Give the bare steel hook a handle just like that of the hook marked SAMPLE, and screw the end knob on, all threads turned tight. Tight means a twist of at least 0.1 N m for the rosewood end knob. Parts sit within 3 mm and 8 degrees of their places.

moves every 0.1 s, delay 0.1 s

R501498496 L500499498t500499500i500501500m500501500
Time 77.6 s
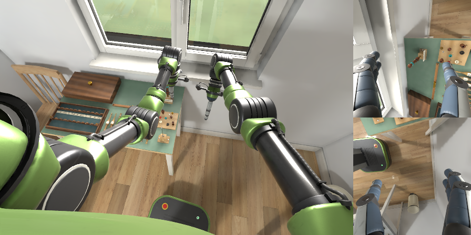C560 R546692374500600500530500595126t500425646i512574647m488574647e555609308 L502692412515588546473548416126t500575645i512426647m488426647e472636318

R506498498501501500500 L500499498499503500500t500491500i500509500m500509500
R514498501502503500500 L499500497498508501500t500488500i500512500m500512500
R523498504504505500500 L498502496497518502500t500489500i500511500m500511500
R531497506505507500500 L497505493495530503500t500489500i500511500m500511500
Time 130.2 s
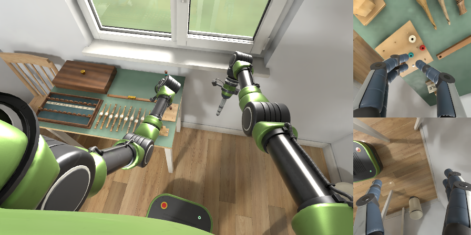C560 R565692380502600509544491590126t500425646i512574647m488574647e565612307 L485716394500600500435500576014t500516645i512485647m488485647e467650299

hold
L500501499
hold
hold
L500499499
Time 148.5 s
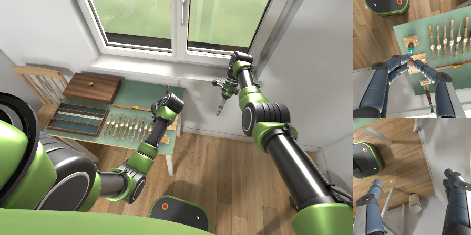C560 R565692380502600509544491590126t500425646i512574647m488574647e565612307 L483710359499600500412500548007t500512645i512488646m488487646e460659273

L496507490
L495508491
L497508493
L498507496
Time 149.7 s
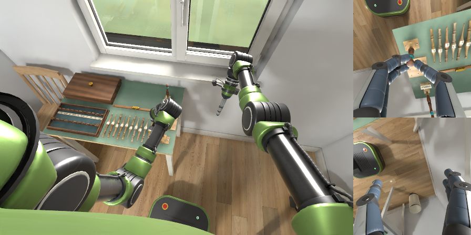C560 R565692380502600509544491590126t500425646i512574647m488574647e565612307 L482715356500600500412500548007t500512645i512488646m488487646e459660270

L500500499i500505498m500505498
L501501500500501500500
L501501500500508500500
L501500500500517500500
L500500499500530500500
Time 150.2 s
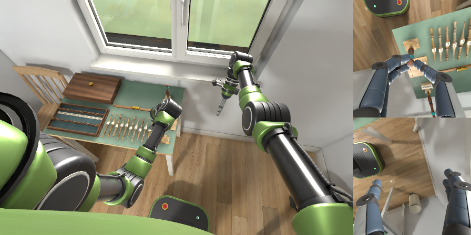C560 R565692380502600509544491590126t500425646i512574647m488574647e565612307 L482715356500600500414500552007t500512645i512488646m488488646e459660270

L500500499501540500500
L501499499501547500500
L501499499501550499500
L501499499501551499500
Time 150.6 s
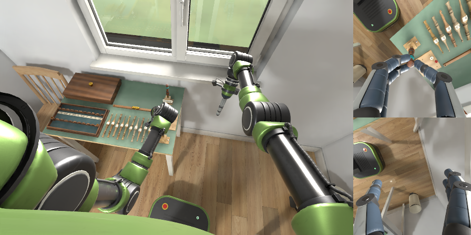C560 R565692380502600509544491590126t500425646i512574647m488574647e565612307 L482715357500600499445501583007t500512645i512488646m488488646e456661264

L501499500501549499500
L501499500501543500500
L501499500501534500500
L500499499501521500500
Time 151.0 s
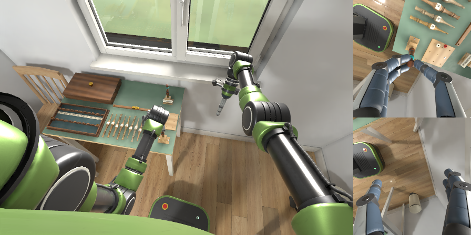C560 R565692380502600509544491590126t500425646i512574647m488574647e565612307 L482715357500600499495501600007t500512645i512488646m488488646e453661258

L500499499
hold
hold
hold
Lt500496498i500504498m500503499
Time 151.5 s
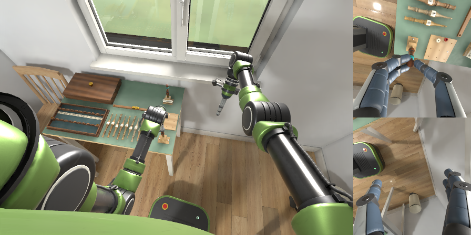C560 R565692380502600509544491590126t500425646i512574647m488574647e565612307 L482715357500600500508500600008t500513646i512487646m488487646e453661257

Lt500499500i500501500m500501500
Lt500501500i500499500m500499500
Lt500502500i500498500m500498500
Lt500503500i500497500m500496500
Lt500503500i500497500
hold
Lt500502500m500501500
L500500499500499500500m500501500
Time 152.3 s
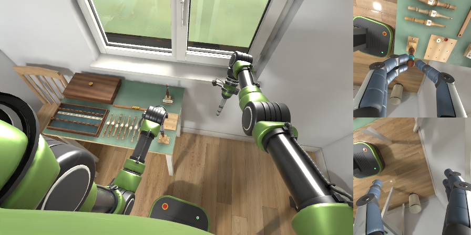C560 R565692380502600509544491590126t500425646i512574647m488574647e565612307 L482715357500600500508500600015t500516646i512484646m488483646e453661257

L500499499497490500500m500500501
L500499499494479499500t500501500m500499500
L499499500489462498500
L498500500486449496500
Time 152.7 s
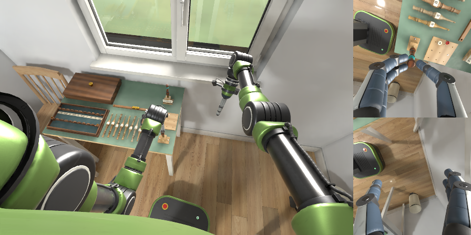C560 R565692380502600509544491590126t500425646i512574647m488574647e565612307 L482715357501600496495504600016t500517646i512484646m488484647e453661259

L497500501484440494500
L496500500485436492500
L496499499486435489500
L496500497488435487500
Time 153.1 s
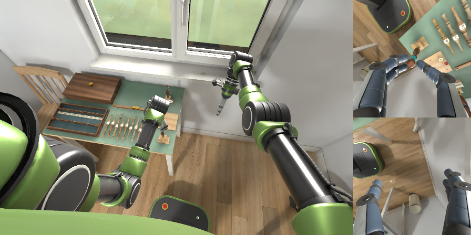C560 R565692380502600509544491590126t500425646i512574647m488574647e565612307 L482716356513598485443520580017t500518646i512484646m488483646e457660269

L496500496491436486500
L497500496494436486500
L498500495498436490500
L500499495499435495500
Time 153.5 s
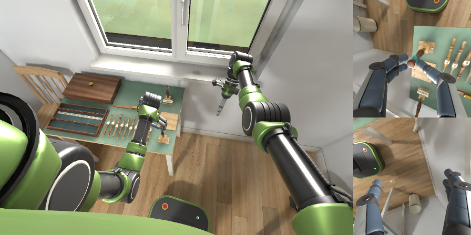C560 R565692380502600509544491590126t500425646i512574647m488574647e565612307 L481716356540591496409540511017t500518646i512484646m488483646e456660272

L501499494500435498500
L502499495499435500500
L502500495500435500500
L503500496499435500500
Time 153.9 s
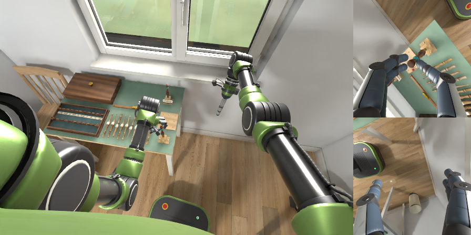C560 R565692380502600509544491590126t500425646i512574647m488574647e565612307 L482716355537590522422543455017t500518646i512484646m488483646e455660267

L504500497500435500500
L504499497499435500500
L504500497499436500500
L504499498499435500500
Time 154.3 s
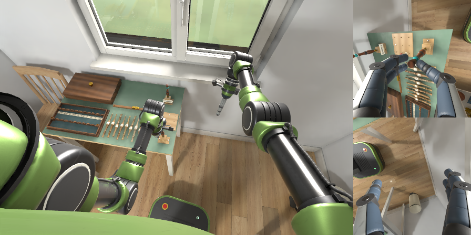C560 R565692380502600509544491590126t500425646i512574647m488574647e565612307 L482716355513590541472543414017t500518646i512484646m488483646e455661264

L504500499500435499500
L504499500500435499500
L504499501500435499500
L504499502499435499500
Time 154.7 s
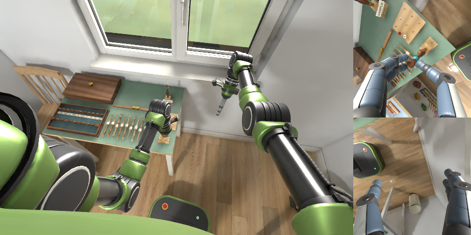C560 R565692380502600509544491590126t500425646i512574647m488574647e565612307 L483716355480591537544543421017t500518646i512484646m488483646e456660266

L503499502499435500500
L503499502500435500500
L502499502500435500500
L501500503500437499500
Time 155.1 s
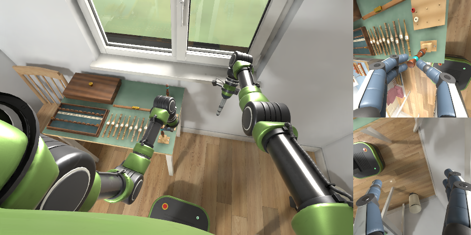C560 R565692380502600509544491590126t500425646i512574647m488574647e565612307 L483716356461591517583542463017t500518646i512484646m488483646e459660272

L500500503500445499500
L500499502500457499500
L500499500500474500500
L500499499501487500500
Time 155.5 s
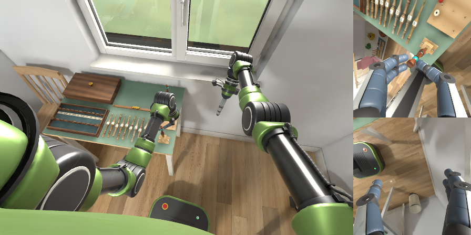C560 R565692380502600509544491590126t500425646i512574647m488574647e565612307 L484716356460591488588542524017t500518646i512484646m488483646e460659277

L500499499
hold
hold
Lt500495500i500504500m500503500
Lt500494500i500505500m500504500
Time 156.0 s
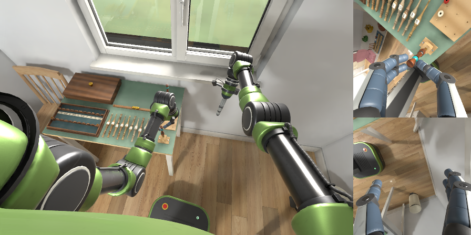C560 R565692380502600509544491590126t500425646i512574647m488574647e565612307 L484716356461591486586542531017t500518646i512484646m488483646e460659277

hold
Lt500494500i500505500m500504500
Lt500498499i500501500m500501500
Lt500495498i500503499m500503499
Lt500492496i500506497m500506498
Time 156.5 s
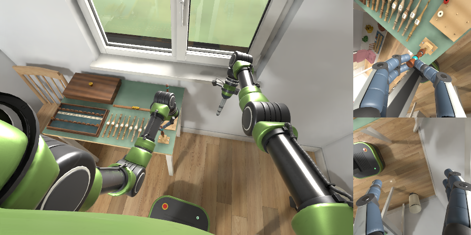C560 R565692380502600509544491590126t500425646i512574647m488574647e565612307 L484716356461591486586542531009t500513646i512487647m488486647e460659277

Lt500491496i500507497m500507497
L500499498500502500500t500491496i500507497m500507497
L500499498500511500500
L500499497500523500500
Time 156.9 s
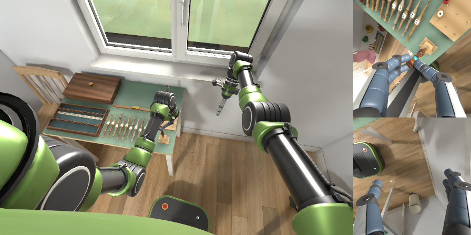C560 R565692380502600509544491590126t500425646i512574647m488574647e565612307 L484716356461591486586542530006t500511645i512488646m488487646e460659277

L500499495500541500500m500506498
L500499494500555500500
L500499493500565500500
L499499494500569500500
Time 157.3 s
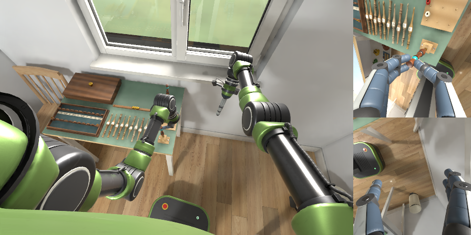C560 R565692380502600509544491590126t500425646i512574647m488574647e565612307 L483716356458591505590542489006t500511645i512488646m488487646e459659274

L498499494500570500500
L497499495500570500500
L497499495500570500500
L496499497500570500500
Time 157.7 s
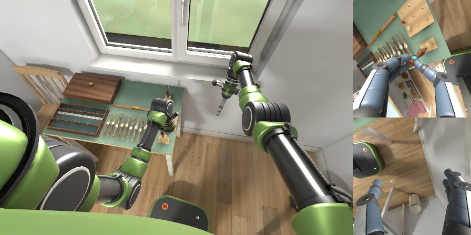C560 R565692380502600509544491590126t500425646i512574647m488574647e565612307 L483716355475591534556542428006t500511645i512488646m488487646e457660268

L496499497500570500500
L496499498500569500500
L496499499500570500500
L496499500500570500500
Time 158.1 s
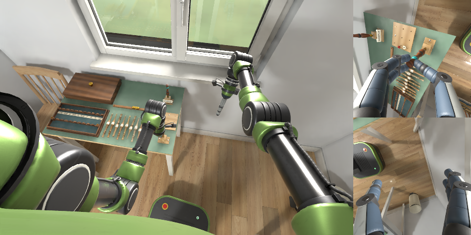C560 R565692380502600509544491590126t500425646i512574647m488574647e565612307 L482716355506590542489543410006t500511645i512488646m488487646e455661265

L496499501501570501500
L496499501501570501500
L497499502501570501500
L498499503500570501500
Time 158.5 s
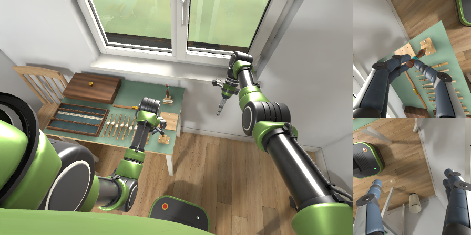C560 R565692380502600509544491590126t500425646i512574647m488574647e565612307 L482716355532590529434543438006t500511645i512488646m488487646e455661266

L499499503500570501500
L500499503501570501500
L500499503501570500500
L501499503501570500500
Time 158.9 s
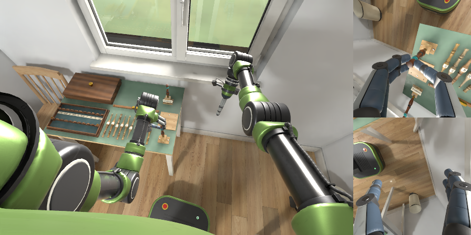C560 R565692380502600509544491590126t500425646i512574647m488574647e565612307 L482716356543590494411543512006t500511645i512488646m488487646e456660272

L502499503501570500500
L503499502501570500500
L504499502501570500500
L504499501501568500500
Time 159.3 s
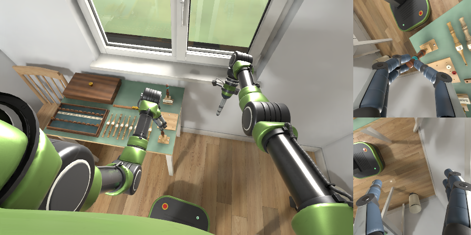C560 R565692380502600509544491590126t500425646i512574647m488574647e565612307 L482716357526590465446543572006t500511645i512488646m488487646e457659278

L504499500501559500500
L503499500501546500500
L502499499501529500500
hold
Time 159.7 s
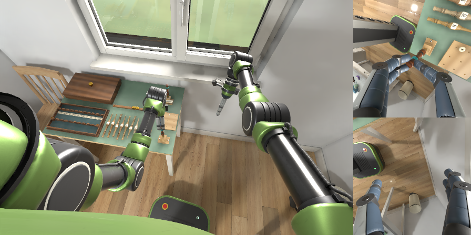C560 R565692380502600509544491590126t500425646i512574647m488574647e565612307 L482716357502590457496543590006t500511645i512488646m488487646e459658281

hold
hold
L500499499t500493497i500507497m500507497
hold
Lt500496499i500504499m500504499
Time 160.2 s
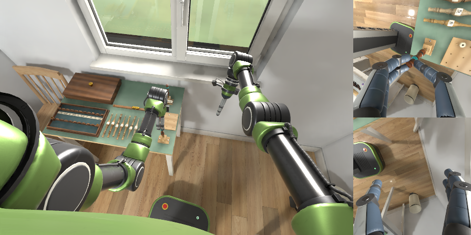C560 R565692380502600509544491590126t500425646i512574647m488574647e565612307 L483716357497591458508542590006t500511645i512488646m488487646e460658281

Lt500499500i500499500m500500501
Lt500501500i500498500m500498500
Lt500502500i500497500m500497500
Lt500503500i500497500m500497500
Lm500497500
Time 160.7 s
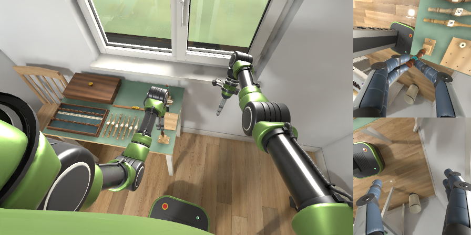C560 R565692380502600509544491590126t500425646i512574647m488574647e565612307 L482716357497591458507542590010t500513645i512486647m488485647e459658281

hold
Lt500502500i500499500m500500499
L500499499500494500500t500502500m500501500
L499499499500482500500t500502500
L497499498500465500500
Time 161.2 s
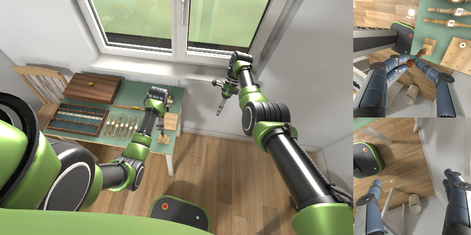C560 R565692380502600509544491590126t500425646i512574647m488574647e565612307 L483716357497591458507542590015t500516646i512484647m488483646e459658281

L496499497500448500500
L495499496500435500500
L495499496500428500500
L496500496500425500500
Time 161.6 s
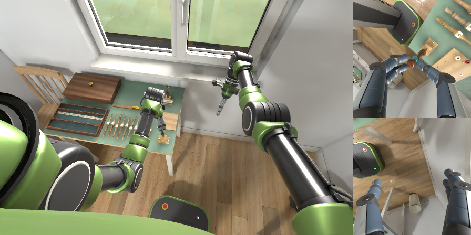C560 R565692380502600509544491590126t500425646i512574647m488574647e565612307 L482716357518590461463543583016t500517646i512484647m488484647e458658279

L497500495500425500500
L498500495499425500500
L499499494499425501500
L500499494499425500500
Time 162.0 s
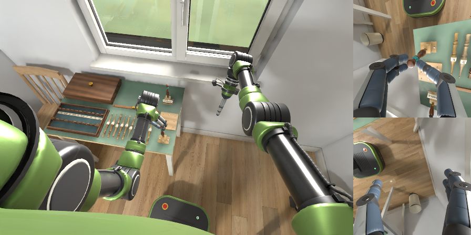C560 R565692380502600509544491590126t500425646i512574647m488574647e565612307 L482716356540590484417543536016t500517646i512484647m488484647e456660273

L501499494499425500500
L502500494499425500500
L503500495499424500500
L504500496499424500500
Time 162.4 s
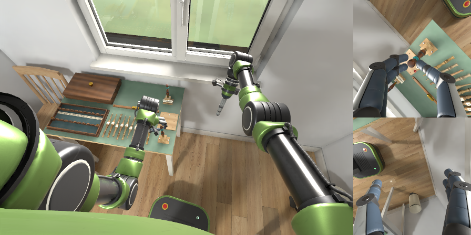C560 R565692380502600509544491590126t500425646i512574647m488574647e565612307 L482716355537590522423543453016t500517646i512484647m488484647e455661266

L504499497499424500500
L504499497499425500500
L504499498499425500500
L505499499499425500500
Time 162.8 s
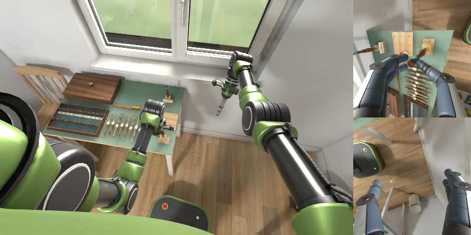C560 R565692380502600509544491590126t500425646i512574647m488574647e565612307 L482716355507590542485543411016t500517646i512484647m488484647e455661265

L505499500499424499500
L505499501500424499500
L504500502500424499500
L503499502500425500500
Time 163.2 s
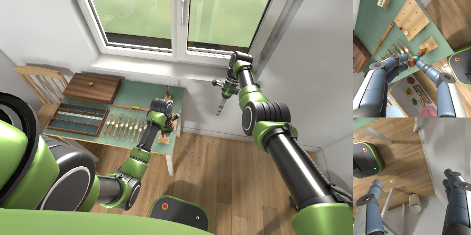C560 R565692380502600509544491590126t500425646i512574647m488574647e565612307 L483716355473591533557542430016t500517646i512484647m488484647e457660268

L502499503500425499500
L501499503500431499500
L500499503500442499500
L500499502500459499500t500495500i500505500m500505500
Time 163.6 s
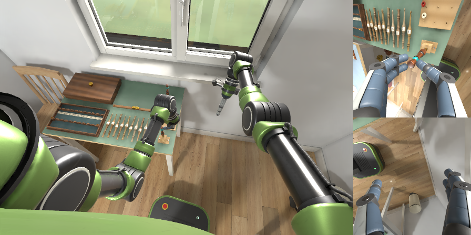C560 R565692380502600509544491590126t500425646i512574647m488574647e565612307 L483716356458591502591542496016t500517646i512484647m488484647e459659275

hold
Lt500495500i500505500m500505500
Lt500499500i500506500m500505500
L500499498t500497499i500503499m500502499
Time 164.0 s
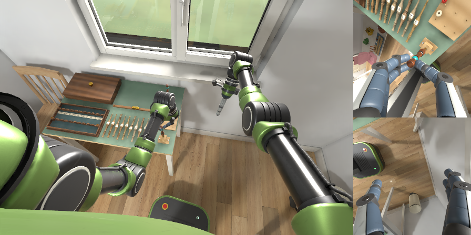C560 R565692380502600509544491590126t500425646i512574647m488574647e565612307 L484716356461591487587542528010t500514646i512487647m488487647e460659277

Lt500493497i500504498m500504498
Lt500490495i500505497m500505497
hold
L500499499500506500500t500491497i500507497m500506498
